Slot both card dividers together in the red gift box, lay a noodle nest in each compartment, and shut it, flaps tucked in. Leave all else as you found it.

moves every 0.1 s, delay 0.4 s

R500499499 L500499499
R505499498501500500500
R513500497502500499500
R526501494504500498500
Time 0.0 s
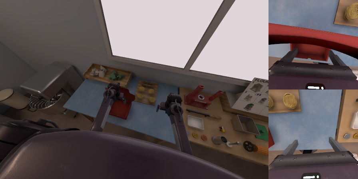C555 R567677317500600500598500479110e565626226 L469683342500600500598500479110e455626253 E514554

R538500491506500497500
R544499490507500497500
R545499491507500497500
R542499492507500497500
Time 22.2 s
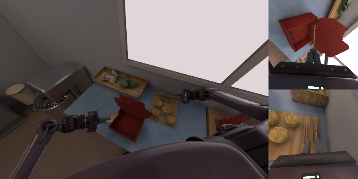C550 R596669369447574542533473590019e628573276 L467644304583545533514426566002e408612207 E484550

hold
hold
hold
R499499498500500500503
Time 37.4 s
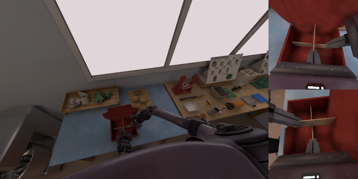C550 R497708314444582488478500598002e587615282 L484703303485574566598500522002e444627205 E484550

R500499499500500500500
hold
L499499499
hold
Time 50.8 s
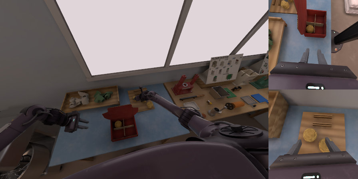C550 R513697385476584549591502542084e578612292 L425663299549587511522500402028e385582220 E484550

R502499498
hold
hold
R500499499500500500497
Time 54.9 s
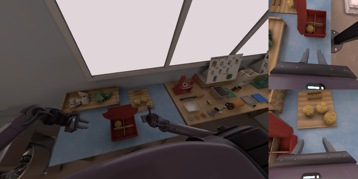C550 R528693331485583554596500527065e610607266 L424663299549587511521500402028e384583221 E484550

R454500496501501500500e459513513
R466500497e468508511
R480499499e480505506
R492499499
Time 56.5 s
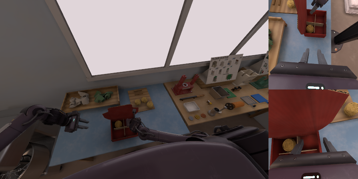C550 R504695325487585552599506515069e588621266 L425663299549587511521500402028e385582221 E484550

R540501530493512503500
R534502537493512501500
R525501544493511500500
R515500548493510499504
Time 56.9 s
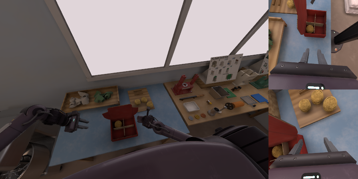C550 R526696329488588546599516496074e601615256 L424663299549587511521500402028e384583221 E484550

R508499549494509498500
R503498548494508497503
R497498548494509496500
R488499546495510496507
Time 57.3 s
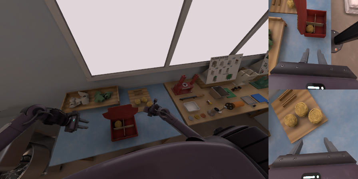C550 R539696347494592538596516477074e596619256 L424663299549587511521500402028e384583221 E484550

R475502538497510496500
R464504528498510495510
R460503515499509495500
R460500505501507496500
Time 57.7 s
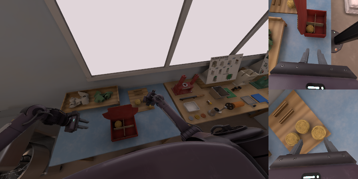C550 R538697369503595530592508463074e579622273 L425663299549587511522500402028e385582221 E484550

R470500499502505498500
R483500498501503499500
R494501499
R500500500500500500505
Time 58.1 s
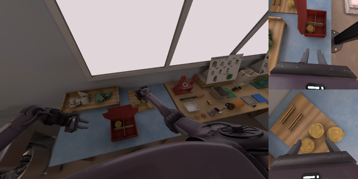C550 R522699379514596525587501450084e560615290 L425663299549587511522500402028e385582220 E484550

R501499499
hold
hold
R501499498501500500497
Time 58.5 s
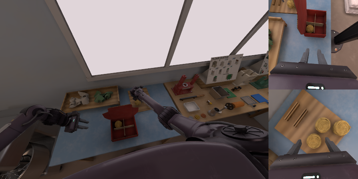C550 R515699379517595525584500446084e552612294 L425663299549587511521500402028e385582220 E484550

hold
R502499499500500500507
hold
hold
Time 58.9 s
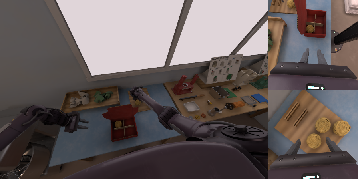C550 R515699379516595526585500447089e552612294 L425663299549587511521500402028e385582220 E484550

hold
hold
hold
hold
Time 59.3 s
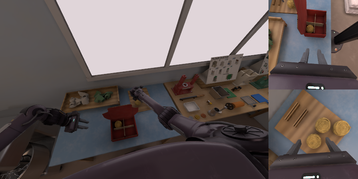C550 R515699379517595526585500447086e552613294 L425663299549587511521500402028e385582220 E484550

R502499498
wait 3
R501509498
R501519497
R501520497500499500500
R502517498501499501479
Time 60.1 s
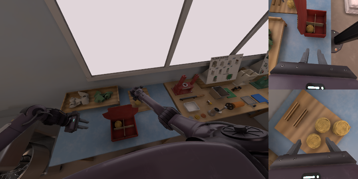C550 R515699379517595526585500447086e552613293 L425663299549587511521500402028e385582220 E484550

R501511498
R502505498500500500500
hold
hold
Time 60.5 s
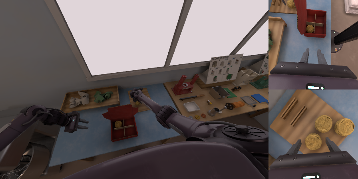C550 R515706378517595526585499447086e548611295 L425663299549587511522500402028e385582220 E484550

R502499498
hold
hold
R502498498
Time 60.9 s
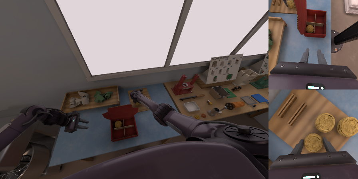C550 R515709378516595526585500447067e545609297 L425663299549587511521500402028e385582220 E484550

R502492498
R501484499
R501476499e515505496
R503471499500499500500
R510473502498493501500
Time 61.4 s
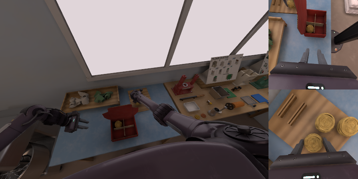C550 R515709378516595526585500447067e545609297 L425663299549587511522500402028e385582220 E484550

R517478504497486502500
R526485499496484503500
R533491489495484504500
R538496479495484505500
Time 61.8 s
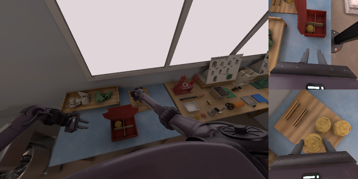C550 R515699378515595526586500450067e553613294 L425663299549587511521500402028e385582220 E484550

R538498471496484505500
R530499462499484503500e528511468
R519500454501484502500e529509463
R510500449502486501500
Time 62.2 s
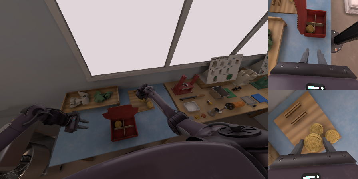C550 R527693376505597523596502472067e565616289 L425663299549587511521500402028e385582220 E484550

R504500448503488500500
R497501448504488500500
R489501450504489499500
R477502455503491499500
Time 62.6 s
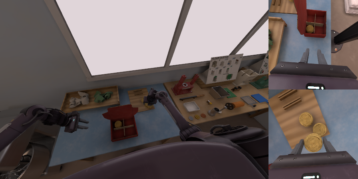C550 R539693359495597522600506496067e578622273 L425663299549587511522500402028e384582220 E484550

R466503462503492499500
R457503474503494499500
R452502483502496499500
R449502490501497499500
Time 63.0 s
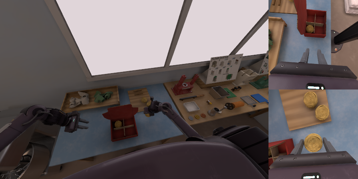C550 R536693337492596526599504514067e591621256 L424663299549587511521500402028e384583221 E484550

R448502494
R451501497
R457501498501500499500
R469500498
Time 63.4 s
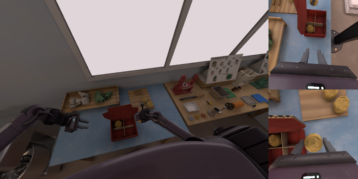C550 R517694327491595529598502522067e593620257 L425663299549587511521500402028e385583221 E484550

R481500498500499500500
R492500498
hold
hold
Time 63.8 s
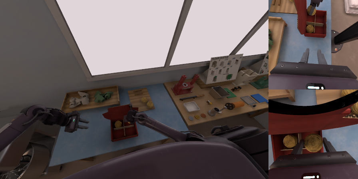C550 R496695325493595530597500523067e580623266 L425663299549587511521500402028e385583221 E484550

hold
hold
hold
hold
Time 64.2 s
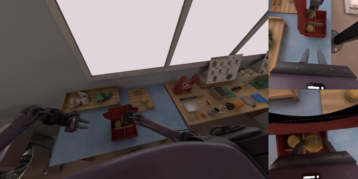C550 R493695325493595530597500523067e576624268 L425663299549587511522500402028e385583221 E484550

hold
R501500500
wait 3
R501509500501501500500e498499508
R500519500
